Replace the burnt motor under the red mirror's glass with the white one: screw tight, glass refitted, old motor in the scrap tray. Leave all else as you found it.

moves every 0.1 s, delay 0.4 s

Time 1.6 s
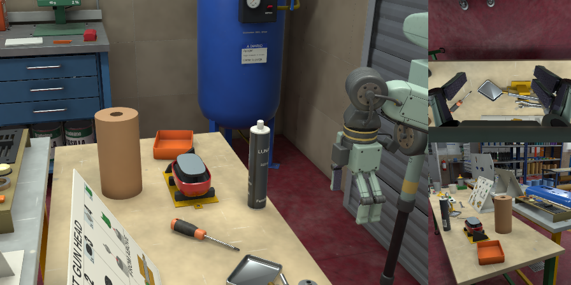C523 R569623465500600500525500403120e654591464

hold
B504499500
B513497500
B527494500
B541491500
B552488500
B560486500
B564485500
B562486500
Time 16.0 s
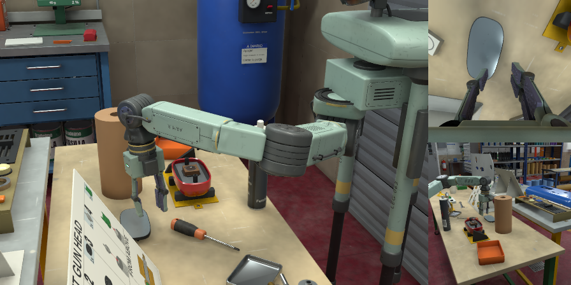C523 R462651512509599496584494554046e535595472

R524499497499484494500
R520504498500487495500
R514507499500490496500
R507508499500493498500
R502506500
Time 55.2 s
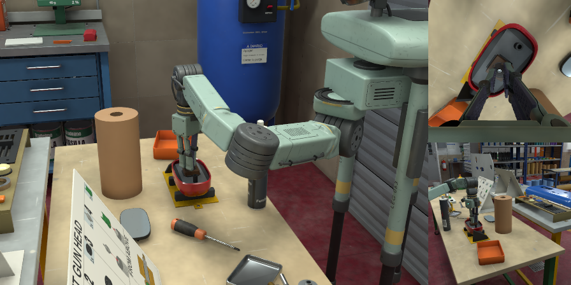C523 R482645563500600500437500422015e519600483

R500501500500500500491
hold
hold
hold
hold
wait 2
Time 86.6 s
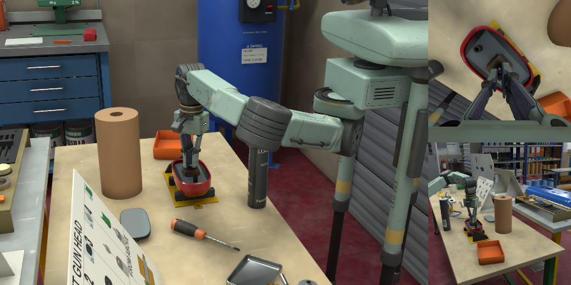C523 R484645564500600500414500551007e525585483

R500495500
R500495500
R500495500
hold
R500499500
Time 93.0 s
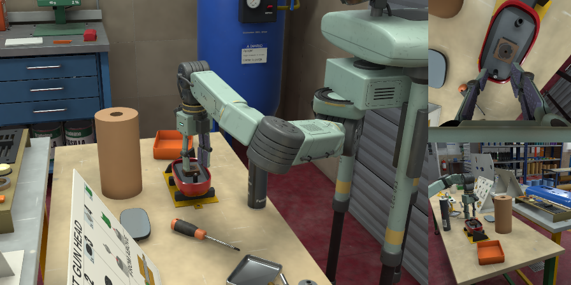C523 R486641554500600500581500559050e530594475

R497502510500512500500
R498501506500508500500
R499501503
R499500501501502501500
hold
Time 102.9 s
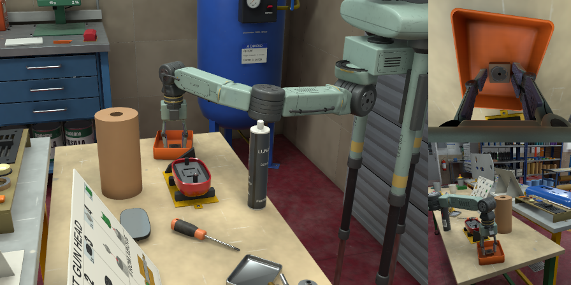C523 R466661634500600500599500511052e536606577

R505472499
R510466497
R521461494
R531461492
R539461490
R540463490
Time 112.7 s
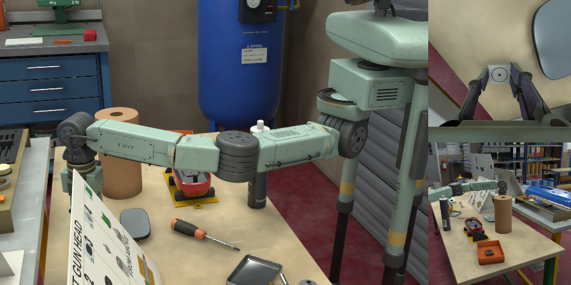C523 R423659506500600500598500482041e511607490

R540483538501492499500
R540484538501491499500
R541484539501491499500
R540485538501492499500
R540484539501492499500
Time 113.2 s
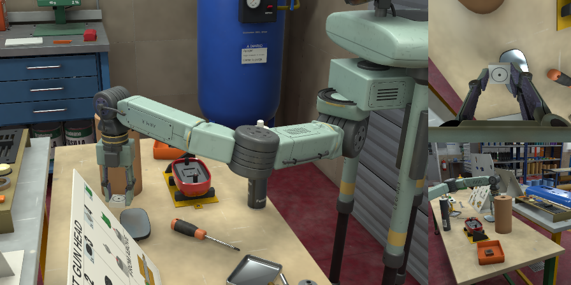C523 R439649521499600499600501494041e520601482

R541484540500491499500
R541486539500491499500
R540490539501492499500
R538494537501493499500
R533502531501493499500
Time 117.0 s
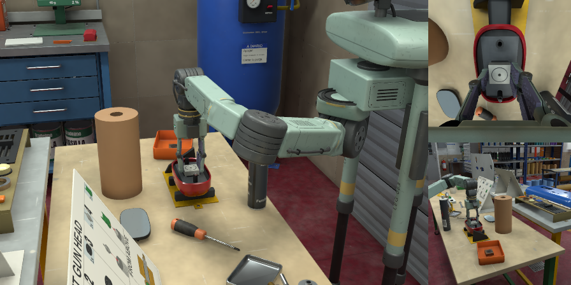C523 R483647563500600500597500525041e523592482

hold
R500491500
R500483500500499500500
R500484500500493500500
R500493499500486500500
R500498500500476500500
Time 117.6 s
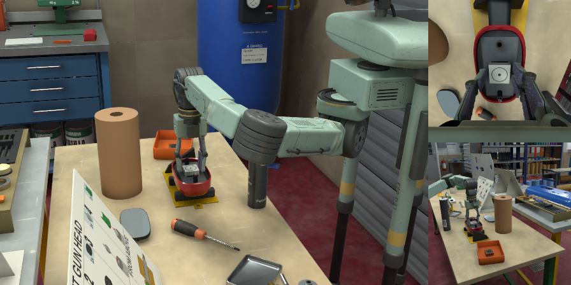C523 R483647563500600500597500525050e523592482

R500498500500467500500
R500497500500457500500e505487502
R500497499500450500500e502496500
R500498500500448500500e500500500
R500498500500447500500e498503500
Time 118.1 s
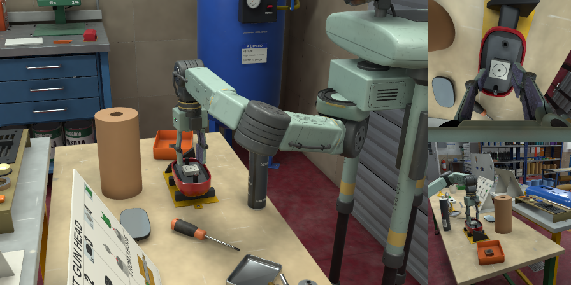C523 R483642563500600500588500548050e524588483

R500498500500447500500
R500498500500447500500e500501499
R500498500500454500500e499502500
R500498500500462500467
R501498497500475500500
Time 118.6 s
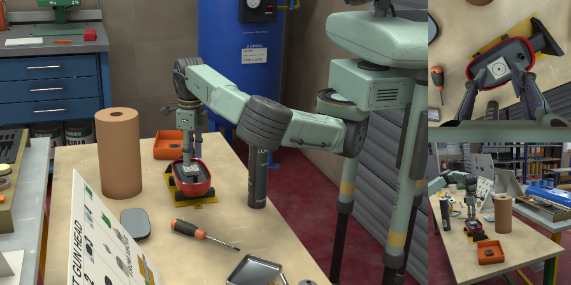C523 R483640563500600500517500598050e525585483

R502499495500485500500
R504500491500487500500e506506492
R505499487500485500500e506514488
R506499484500482500500e510510487
R505500484500481500500
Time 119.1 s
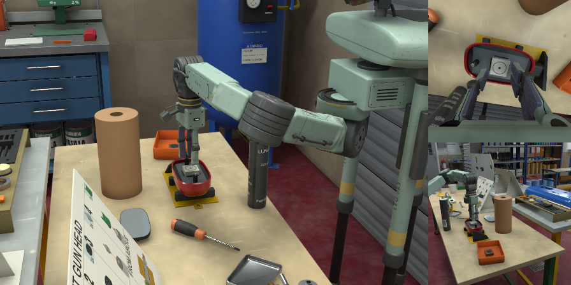C523 R483639562500600500454500589042e526583483

R505500485500481500500
R505501485500481500500
R505502487500483500500
R504504490500487499500
R502504494500491499500
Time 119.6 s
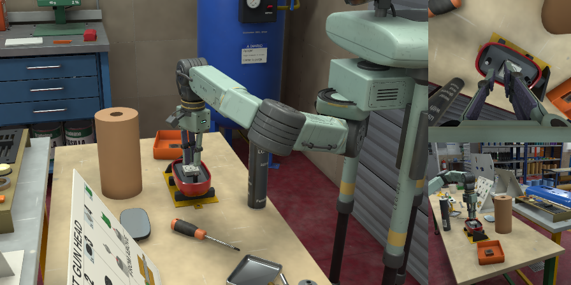C523 R486639555500600500430500571017e531585478

R501504498500495500500
R500503500
R500502500500499500500
R500501499
hold
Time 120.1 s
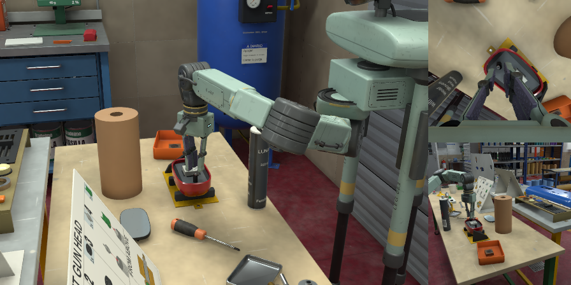C523 R487640550500600500415500553017e537583475

hold
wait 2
R500503500
R500506499
R499506499
R499504499500500500489
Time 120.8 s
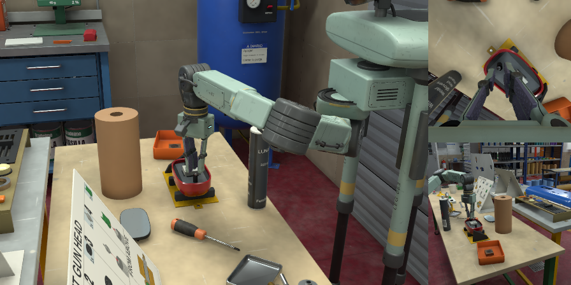C523 R487641550500600500414500551017e537583475

hold
R500501500
hold
hold
hold
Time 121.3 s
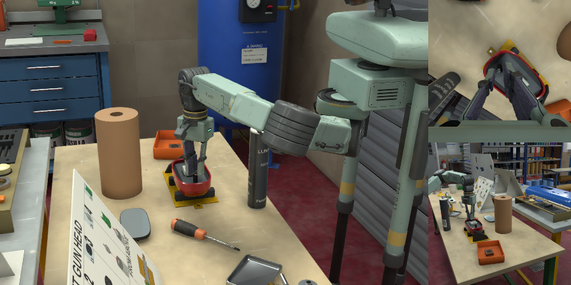C523 R487644550500600500414500551016e537584474

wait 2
R500500501
R500498503
R500494503
R500489501
R500488500
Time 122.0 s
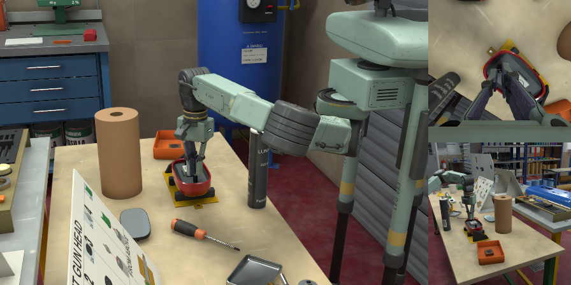C523 R487644550500600500414500551007e537584474

R500490500
R500493500
R500494501
R498494508e492500505
R495493518e481506510
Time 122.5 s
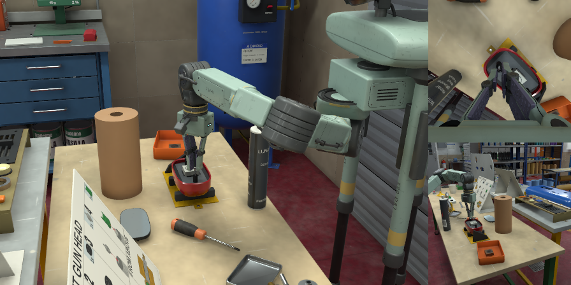C523 R487640550500600500414500551007e537583475

R492496527e471511515
R492501531e470507519
R494505524e479503515
R497506513
R499505505
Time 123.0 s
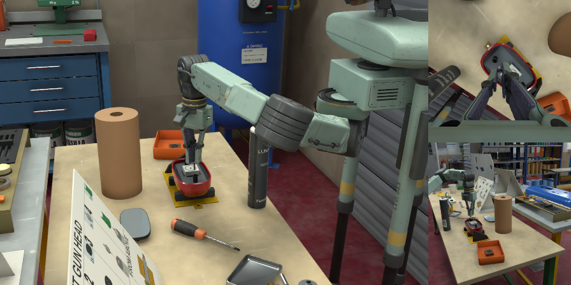C523 R486636555500600500414500551007e534583477

R499503502
R499502501
hold
hold
hold
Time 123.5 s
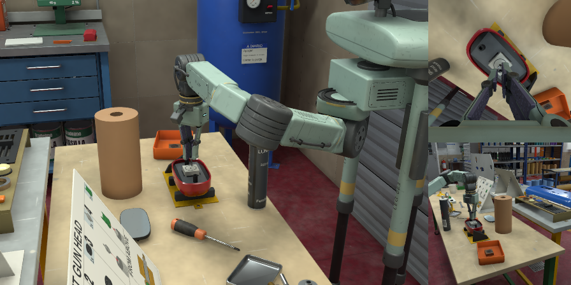C523 R484638564500600500414500551007e525585483

hold
R501501500501500502500
R501502500503500505500
R500503499503500506500
R500504499502500504500
R500505500
R500505500
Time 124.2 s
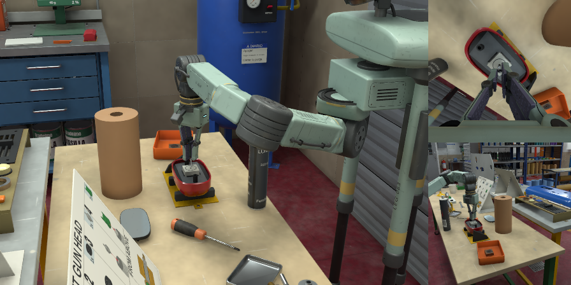C523 R484639564498600501414498551007e525585483

R500505500
R500506500
R501506500
R501505500
R500505500
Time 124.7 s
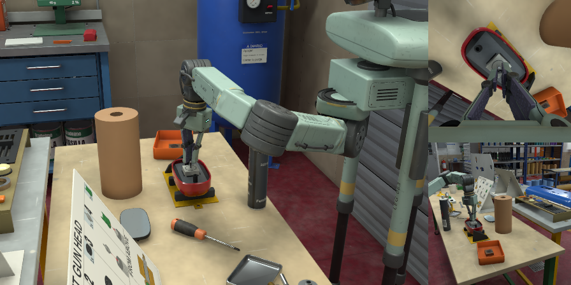C523 R484641564494600503414493551007e527587480

R500505500
R500504500
hold
R500499500
hold
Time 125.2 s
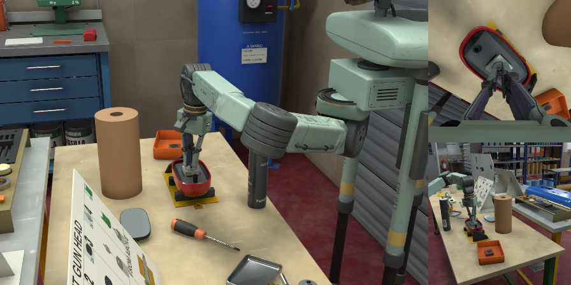C523 R484644563494600503414493551007e527588480

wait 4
R499498501498500496500
R499498501496501494500
R500498501497508495500
R500499500499517498500
R501500499500530500500
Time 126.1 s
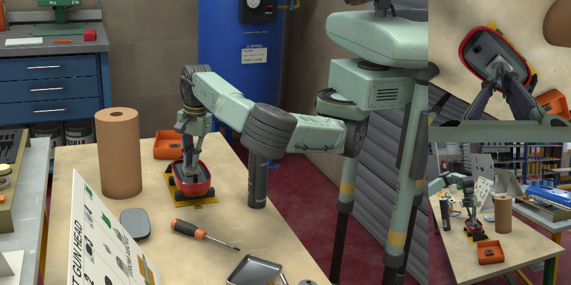C523 R484644563494600503414493551007e527588480

R501501499500541500500
R501500498500547500500
R501500498500548500500e495520497
R500500498500548500500
R500501498500549500500
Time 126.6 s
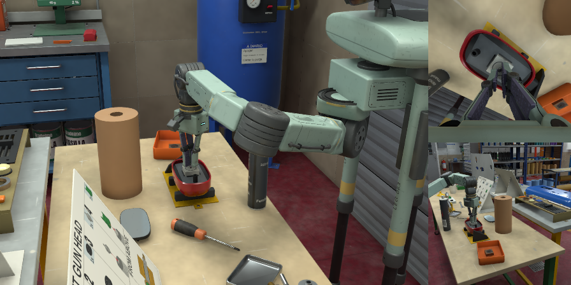C523 R484644564500600500428500569007e524589483

R500500498500548500500e502499498
R499500498500549500500
R499500498500549500500
R499501499500548500500e502499498
R498500498500548500500
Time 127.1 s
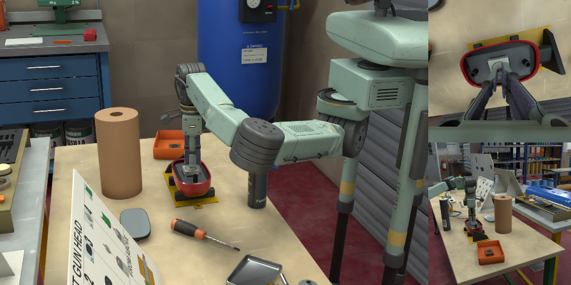C523 R484644562500600500503500600007e521598482

R498499499500549500500e500502499
R498499499500548500500e501497500
R498499500500548500500e502494499
R498499500500547500500
R497499500501549500500e499502500
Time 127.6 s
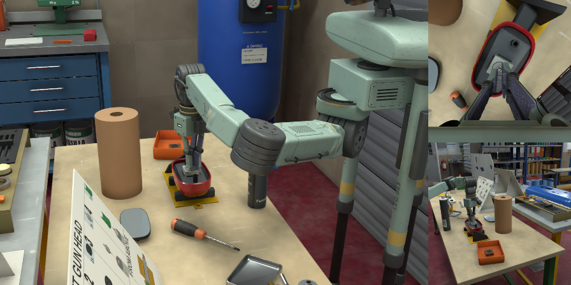C523 R484644561500600500578500563007e522597481

R497499501501549500500e500497501
R497499501500549500500
R498499502500549501500e498501502
R498499502500548501500e500496501
R498499502500548500500
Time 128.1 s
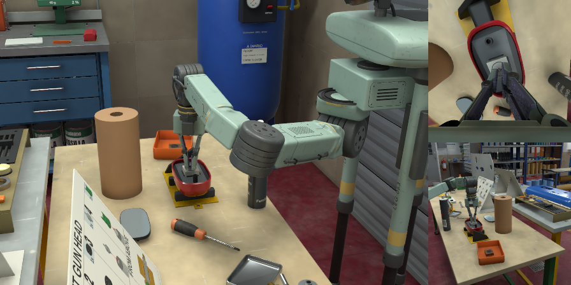C523 R483644561500600500600500492007e522598481

R498499502500548500500e497503502
R499499502501548500500e500495501
R499499503501548501500
R499499503500547500500e497504501
R500499503500549500500e499497502
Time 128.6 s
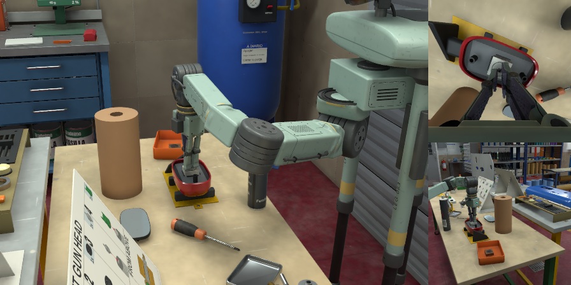C523 R482644562500600500551499414007e521598482

R500499503500548500500e500495501
R500499502501545501500
R500499502501529500500
hold
hold
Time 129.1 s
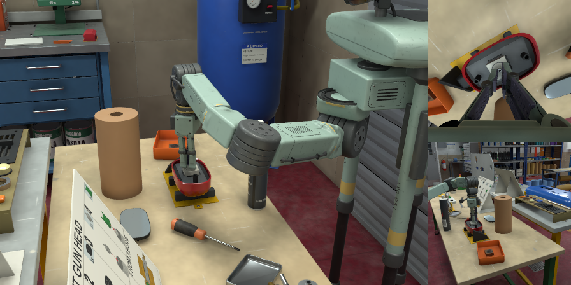C523 R482644563501600500469500405007e520598483

R499499501500500501500
hold
R500500500500500500500
hold
hold
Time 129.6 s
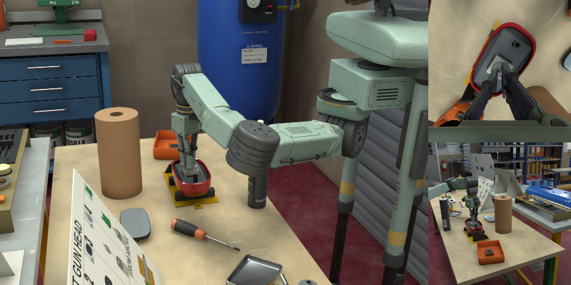C523 R482644563501600500432500427007e519599483

hold
hold
R500501500500498500515
R500500500500492500500
R500500499500485501500
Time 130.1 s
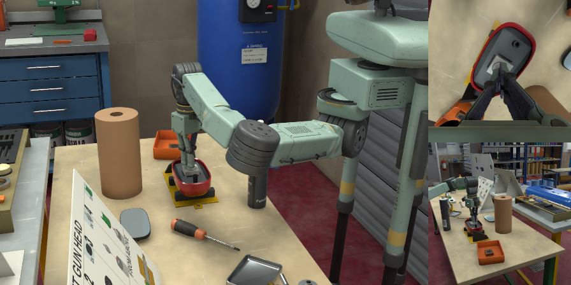C523 R482644564501600500432500427001e519599483

R499501498500476501500
R499501498500469500500
R500500499500459500500
R500500498500451500500
R500500498500447500500
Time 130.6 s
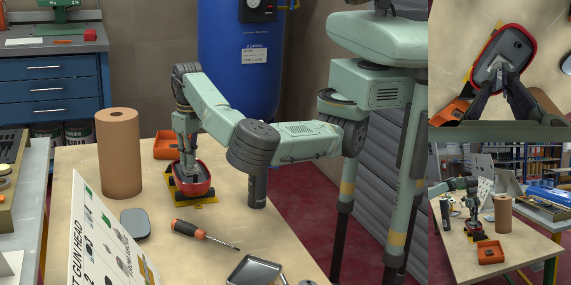C523 R482644563500600500440500420014e520598483

R500500497500446500500
R501500498500445500500
R502500498500445500500
R502499498500445500500e504494499
R502499499501446500500
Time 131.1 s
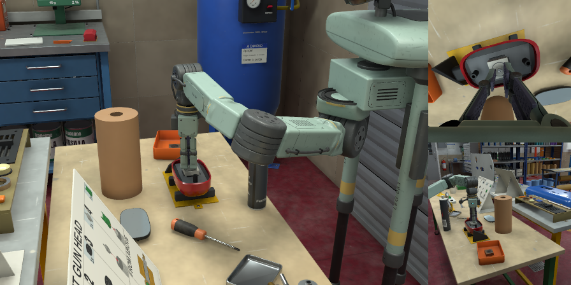C523 R482644562500600500509500400015e523591482

R501500499501445500500e501504498
R502500499500445500500e501500499
R502500500500445500500e499503499
R502500500500446500500e500499500
R502500501500445500500e501498500
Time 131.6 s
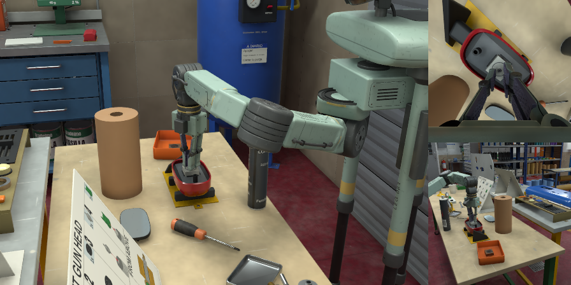C523 R482644562500600500582500442015e526585482

R502500501500445500500e499501500
R502500502500445500500
R501500502500446500500e498502501
R501500502500445500500e499499501
R501501502500446500500e496507500
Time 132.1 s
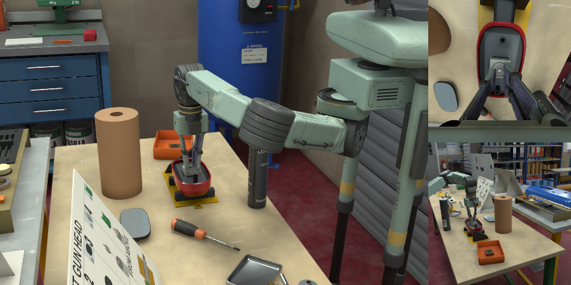C523 R483644562500600500594500534015e526585482

R500500502500445500500e499499501
R500500502500445500500e498502501
R499500502500445500500e498499502
R499500502500447500500e499497502
R499500502500454500500e497502501
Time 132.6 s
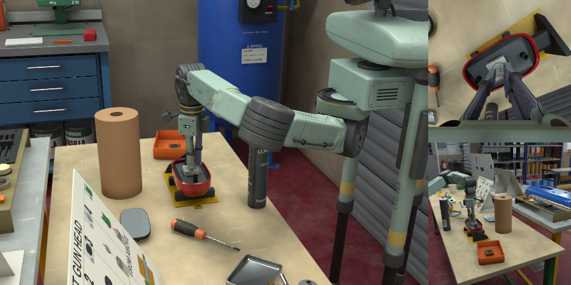C523 R484644562500600500516500599015e526586482

R500500502500462500500e498503500
R499500501500474500500
R499500500500485500491
R500500500500493500500
R500500500500498500500
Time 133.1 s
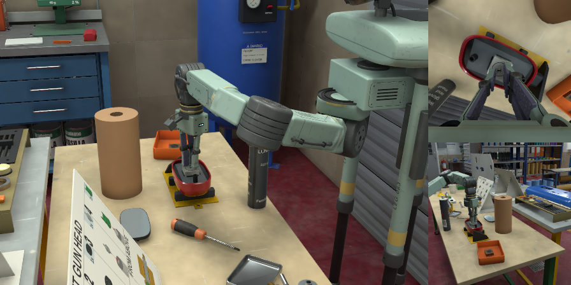C523 R484644563500600500431500572015e525586483

R500500500500507500500
R500501500500517500500
R501501499500530500500
R501501498500541500500
R501501498500548500500e494522496
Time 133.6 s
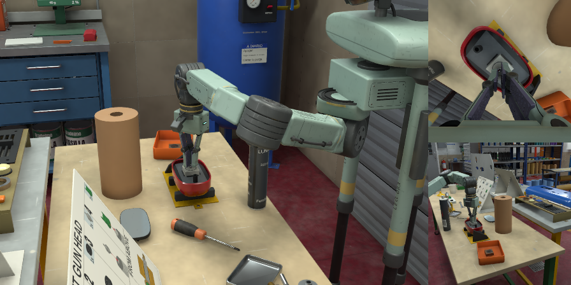C523 R484644564500600500414500551001e525585483

R501501498500549500500
R501501498500550500500
R501501498500549500500
R500501498500548500500
R499501498500550500500e500502499
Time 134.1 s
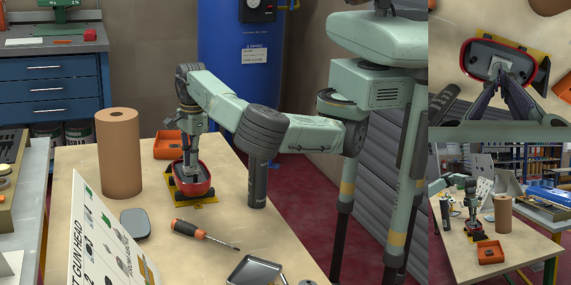C523 R484644563500600500446500584002e523591482

R499501498500550500500
R499501498500548500500
R499501498500548499500e500499500
R498502499499549500500e501494500
R498502499499548500500
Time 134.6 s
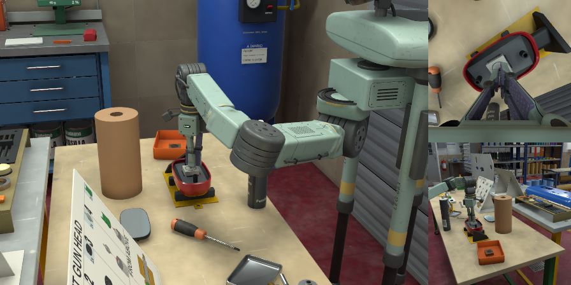C523 R484644562500600500537500593002e522598481

R498502500500547500500e499502500
R497502500500549500500e501497500
R497501500500549500500
R497501500500549500500e498504501
R498502501500548500500e500497501
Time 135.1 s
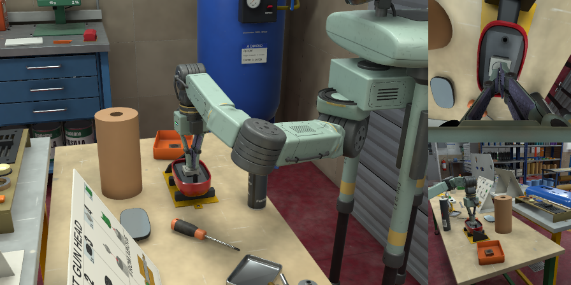C523 R484644561500600500594500533002e522598481

R498502501500549500500
R498502501500548500500e497504502
R498502502500548500500e499497502
R498501502500548500500
R499501502500548500500e496504502
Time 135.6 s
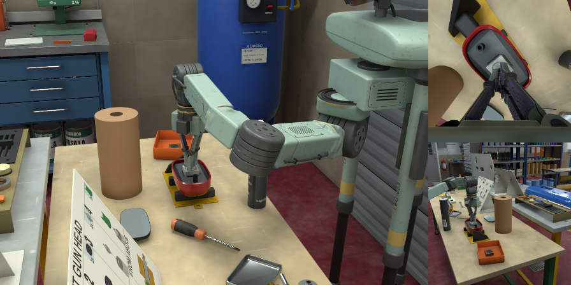C523 R482644561500600500587500450002e522598481

R499501502500548500500e499496501
R500502502500549501500
R500502502500548501500e497504501
R501502502500549500500
R501502502500545500500
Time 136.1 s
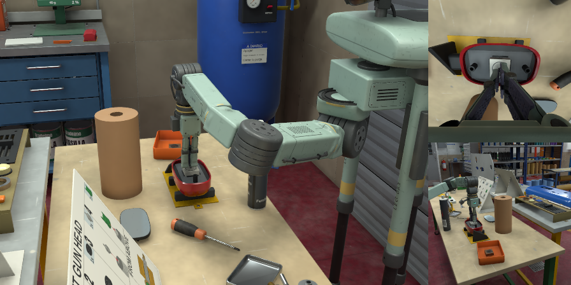C523 R482644562500600500520500402001e520599482

R501502501500530500500
R500501501
hold
hold
R500501500500500500509
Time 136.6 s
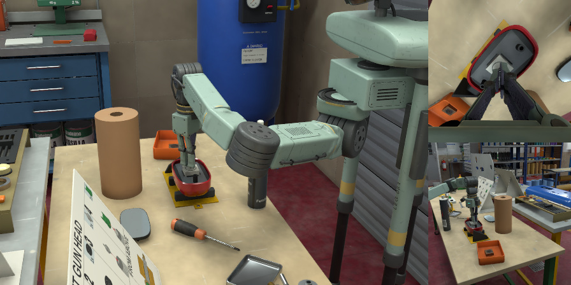C523 R482644563500600500440500420000e519600483

R500500500500499500500
R500500500500493500500
R500501500500485500500
R500501499500476500500
R500500498500468500500
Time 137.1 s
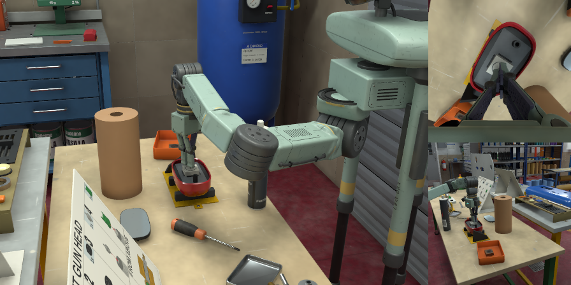C523 R482644563500600500432500427000e519601483

R500500498500458500500
R500500498500451500500
R500500498500448500500
R500500498500446500500
R500500498500446500500
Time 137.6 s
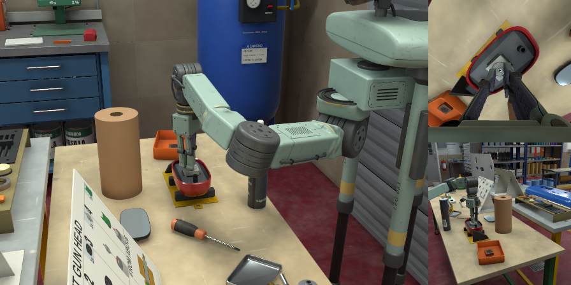C523 R482644563500600500458500409015e520599483

R501500498500446500500
R502500498500445500500
R502500499500445500500e506489499
R502500499500445500500e504496498
R502500499500446500500e503497499
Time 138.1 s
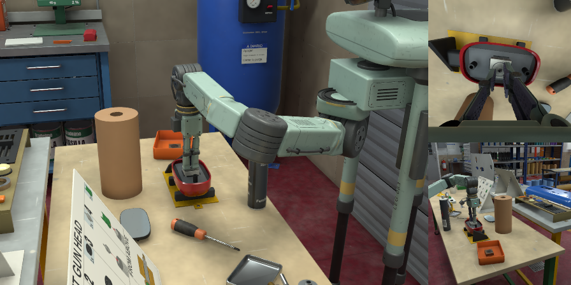C523 R482644562500600500546500411015e523591482

R502500500500445500500e501501499
R502500501500445500500
R502501501500446500500e499503499
R501500500500446500500e500500499
R501500501500446500500e499503499
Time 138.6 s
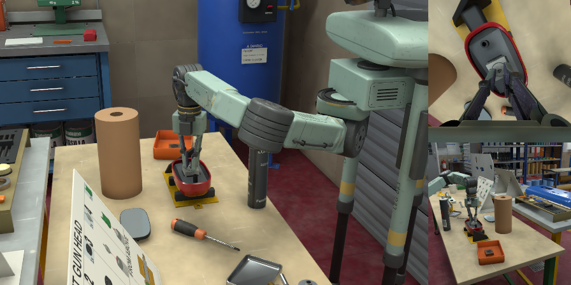C523 R483645561500600500599500487015e526585482

R501500501500445500500e499499501
R502500503500445500500e497504500
R501500502500445500500e498502501
R500500502500446500500e499498502
R500500502500446500500e498501502
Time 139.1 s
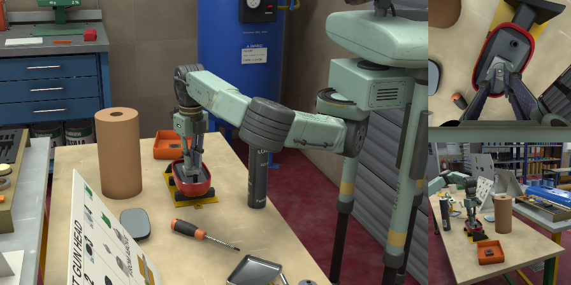C523 R484645562500600500567500574015e526585482

R500500502500446500500
R499501502500447500500e497503501
R499500502500452500500e496503501
R499501502500462500500
R499500501500475500500
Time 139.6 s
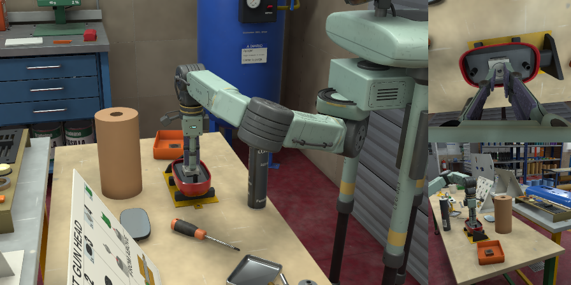C523 R484645563500600500477500597015e525586482

R500500501500484500500
R500500500500492500500
hold
hold
hold
